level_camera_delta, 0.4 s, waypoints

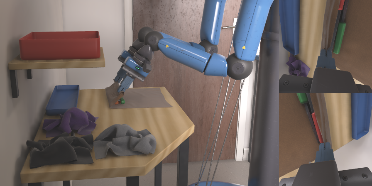R -94 344 1474, -55 83 -7, -82 -56 -10, 2. L -71 344 1296, -56 83 -7, 82 56 11, 2. Base. Camera 402, 0 27 96, 100 0 0

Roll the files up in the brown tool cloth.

R520518502498500515502 L522518502498500514501 B500501500
